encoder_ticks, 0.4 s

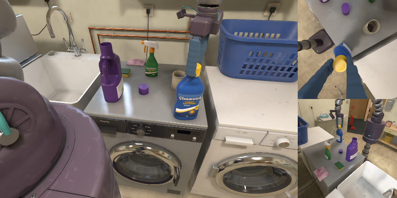R joints 14 16 16 17 -24 20 86, 518 -306 1096, -1 1 -100, 92 -38 -1, 48. Torso joints 384. Camera -53 -215 1397, 76 12 -64, 16 -99 -1
2210,2228,2226,2246,1777,2281,3030,48,384

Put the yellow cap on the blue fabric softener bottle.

2223,2228,2218,2249,1781,2278,3147,38,384
